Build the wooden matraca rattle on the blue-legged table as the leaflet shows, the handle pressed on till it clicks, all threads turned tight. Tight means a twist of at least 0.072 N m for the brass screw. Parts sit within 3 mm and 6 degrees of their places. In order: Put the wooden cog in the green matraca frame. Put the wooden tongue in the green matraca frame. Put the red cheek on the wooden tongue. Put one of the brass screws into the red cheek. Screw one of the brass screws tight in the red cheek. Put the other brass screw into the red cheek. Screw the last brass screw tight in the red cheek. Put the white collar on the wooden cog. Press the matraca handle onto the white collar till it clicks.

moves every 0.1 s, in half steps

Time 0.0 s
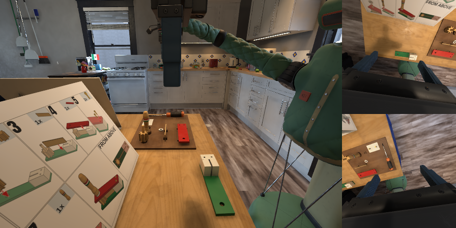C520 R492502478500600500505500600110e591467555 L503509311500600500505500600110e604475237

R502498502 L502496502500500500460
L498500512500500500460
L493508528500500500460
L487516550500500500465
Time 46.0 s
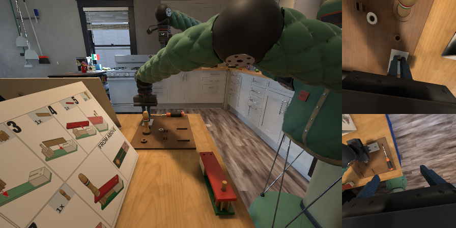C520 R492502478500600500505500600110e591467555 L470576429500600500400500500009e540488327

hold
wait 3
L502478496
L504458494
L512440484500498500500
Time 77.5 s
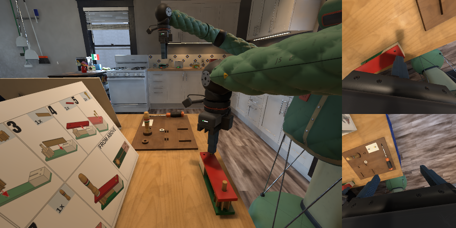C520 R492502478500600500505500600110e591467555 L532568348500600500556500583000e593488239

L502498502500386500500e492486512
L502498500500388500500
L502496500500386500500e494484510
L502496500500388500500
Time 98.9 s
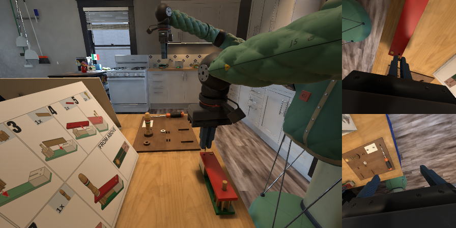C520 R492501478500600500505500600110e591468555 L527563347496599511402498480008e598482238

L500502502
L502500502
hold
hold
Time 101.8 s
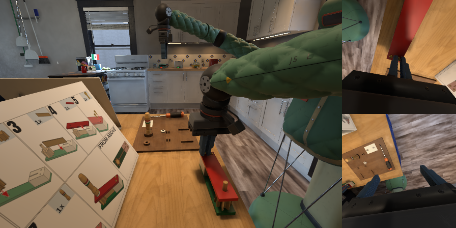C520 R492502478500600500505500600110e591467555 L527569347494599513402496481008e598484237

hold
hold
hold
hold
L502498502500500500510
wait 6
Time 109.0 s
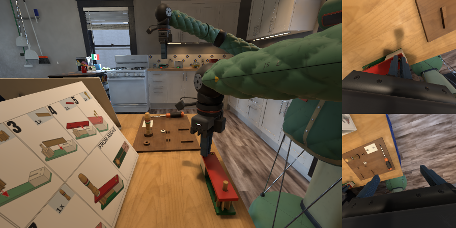C520 R492502478500600500505500600110e591467555 L527570347500600500569500573008e590490240

L502498500500610500500
L502498500500610502500e490512504
L502498500500610502500
L502498500498612500500e488512504
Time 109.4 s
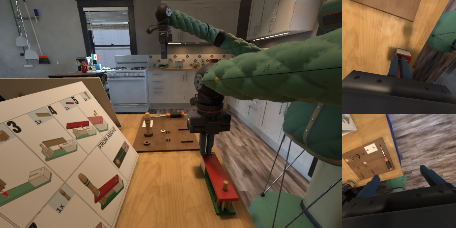C520 R492502478500600500505500600110e591467555 L527570347500600500599500511008e590492239

L502498500498610500500
L502498502500610500500e490512504
L502498502500614500500
L502498502500614502500e492510502
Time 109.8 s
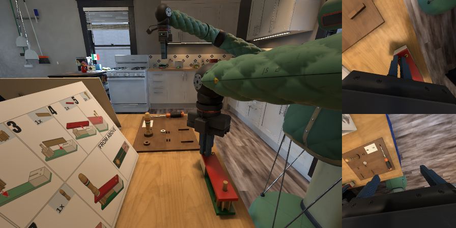C520 R492502478500600500505500600110e591468555 L527570347500600500569500428008e590495239

L502498500500612502500
L502498500500610500500e490510504
L502498500500612500500
L502498502500610500500e490512504
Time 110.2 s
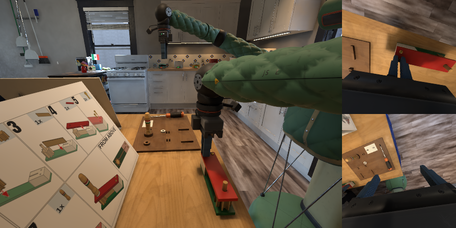C520 R492502478500600500505500600110e591467555 L527570347500600500496500400008e590497238

L502498502500610500500
L502498502500612500500e490508506
L502498500500608502500
L502498500500572502500
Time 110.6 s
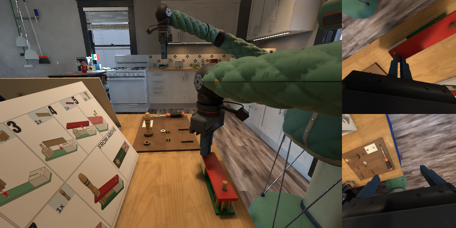C520 R492502478500600500505500600110e591468555 L527570347500600500433500426008e590499238

hold
hold
L502498500498500500500
hold
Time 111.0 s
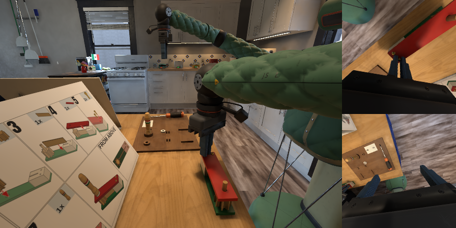C520 R492502478500600500505500600110e591468555 L527570347500600500424500435008e590499238

hold
L502498502500500500510
L502498502500500500507
hold
L502498500
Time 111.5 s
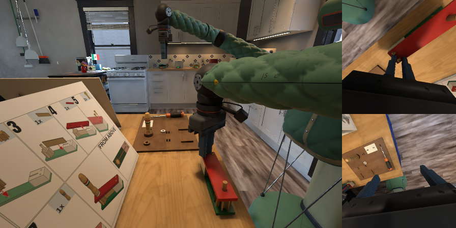C520 R492502478500600500505500600110e591468555 L527570347500600500424500435015e589499238

L502496500
L502488500
L502482500500494500500
L502484502500460500500e492490508
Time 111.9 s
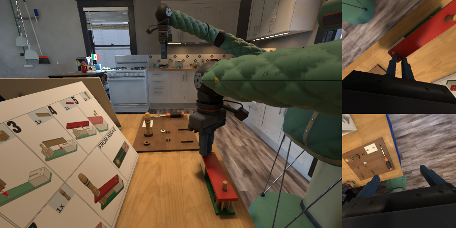C520 R492502478500600500505500600110e591468555 L527568347500600500425500434015e590499238

L502490502500418500500e492488508
L502496502500394500500e492488508
L502498500500386500500
L502496500500390500485e492492508
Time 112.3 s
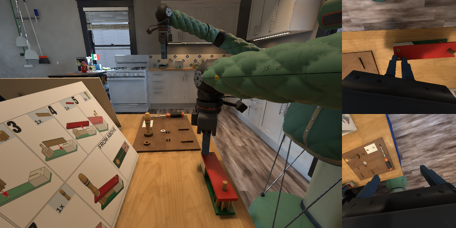C520 R492502478500600500505500600110e591467555 L527568347500600500483500401015e590497239

L502496500500388500500
L502496502500388502500e492488510
L502498502500388500500
L502496502500388500500e492492508
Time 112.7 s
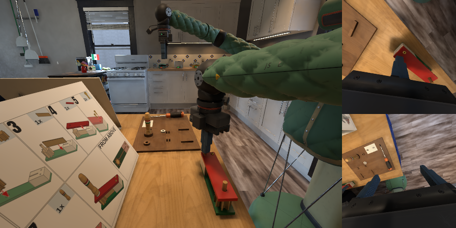C520 R492502478500600500505500600110e591467555 L527567347499600500552500415000e590494239

L502498500500390500500e492488510
L502496500500390500500
L502496500500390500500e492492508
L502498500500388500500e492488510
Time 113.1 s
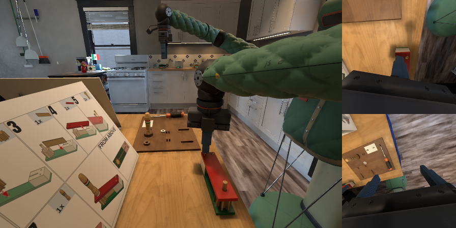C520 R492502478500600500505500600110e591467555 L527567347500600500599500487000e591492239

L502498502500386500500
L502496502500388500500e492488508
L502498500500388500500
L502496500500390500500e492488510
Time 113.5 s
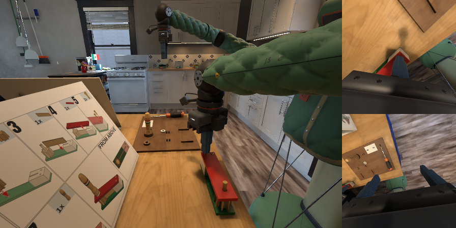C520 R492502478500600500505500600110e591467555 L527568347500600500577500564000e591489240

L502496502502388500500
L502496502502388500500e494486510
L502498500500388500500
L502496500500390500500e492484512
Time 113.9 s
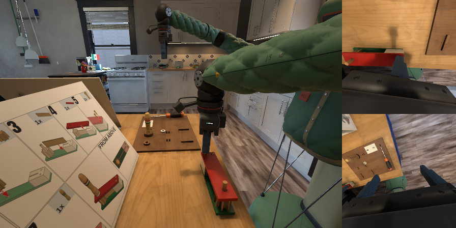C520 R492502478500600500505500600110e591467555 L527568347500600500507500600000e591486241

L502496500500388500500
L502496502500390500500e492486510
L502498502500390500500
L502498500500390500500e492484512
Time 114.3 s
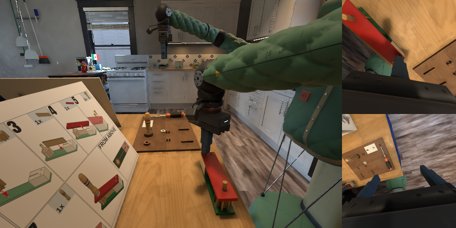C520 R492502478500600500505500600110e591467555 L527568347500600500432500574000e591483242

L502498500500388500500
L502500500500388500500e492482514
L502500500500386502500
L502500502500404502500e492486512
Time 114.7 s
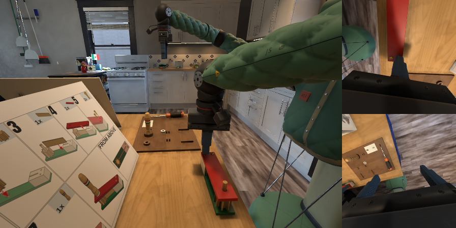C520 R492502478500600500505500600110e591468555 L527568347500600500400500502000e592479243

L502502502500446500500
L502504500500502500500
L502506500500560500500e488514502
L502508500500598500500
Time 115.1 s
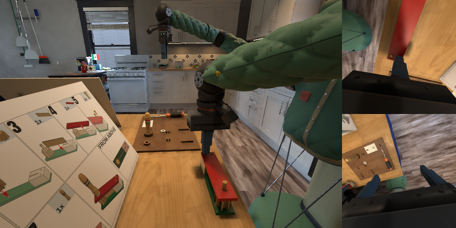C520 R492502478500600500505500600110e591467555 L527568347499600500401499488000e592479244

L502508500500612500500e486524500
L502508500500614500500e486522502
L502508500500616500500e486522502
L502508500498614500500e486524500
